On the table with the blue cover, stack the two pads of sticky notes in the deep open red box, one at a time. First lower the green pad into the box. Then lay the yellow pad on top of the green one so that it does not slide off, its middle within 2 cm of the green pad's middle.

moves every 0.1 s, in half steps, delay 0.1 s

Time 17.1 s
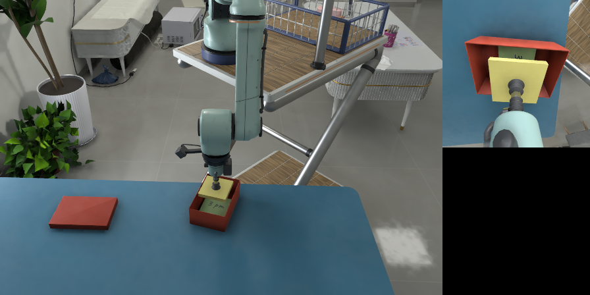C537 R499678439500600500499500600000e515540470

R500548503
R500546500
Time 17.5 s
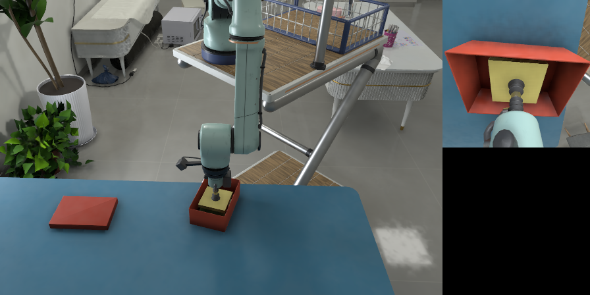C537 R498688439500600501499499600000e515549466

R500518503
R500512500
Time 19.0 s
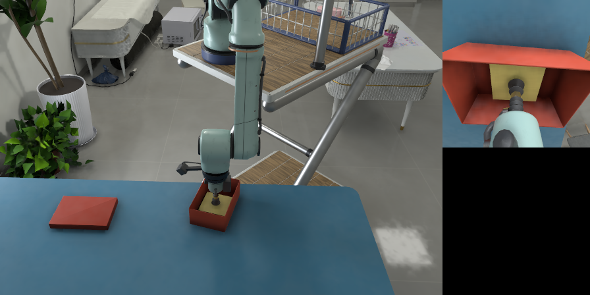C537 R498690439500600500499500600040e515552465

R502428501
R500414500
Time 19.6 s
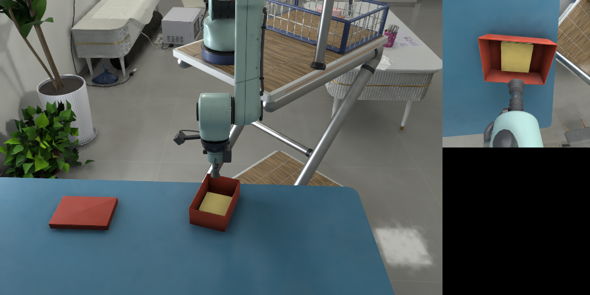C537 R498663439500600500499500600040e515531475

R502444501
R502462501
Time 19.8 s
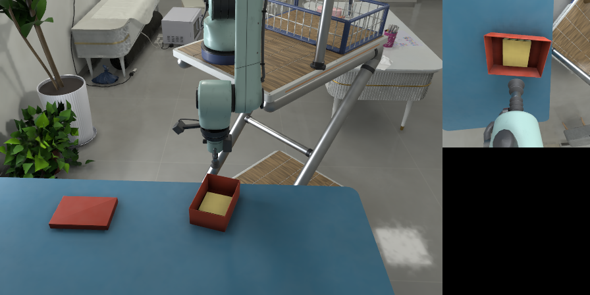C537 R498656439500600500499500600040e515525479

R502478501
R500490503
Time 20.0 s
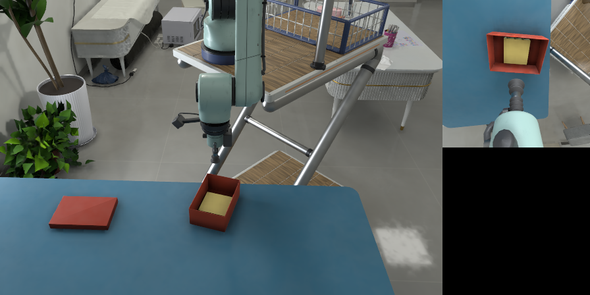C537 R498653439500600500499500600040e515522482

hold
hold
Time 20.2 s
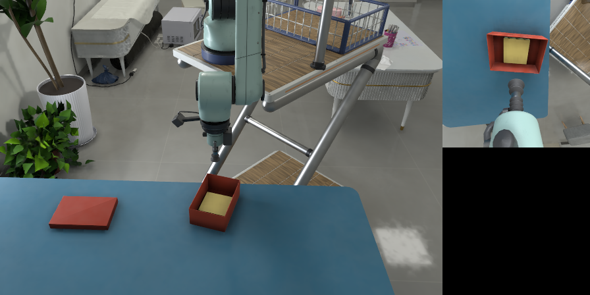C537 R498652439500600500499500600040e515521482

hold
hold
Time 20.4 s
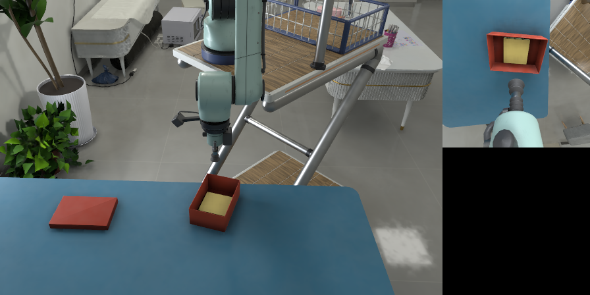C537 R498652439500600500499500600040e515521482

hold
hold
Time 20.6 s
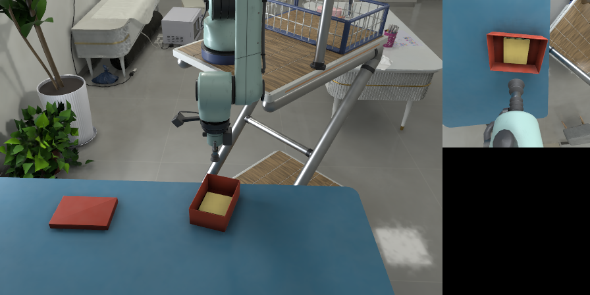C537 R498652439500600500499500600040e515521482

hold
hold
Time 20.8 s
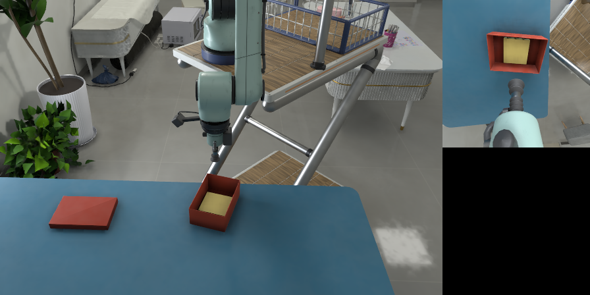C537 R498652439500600500499500600040e515521482

done
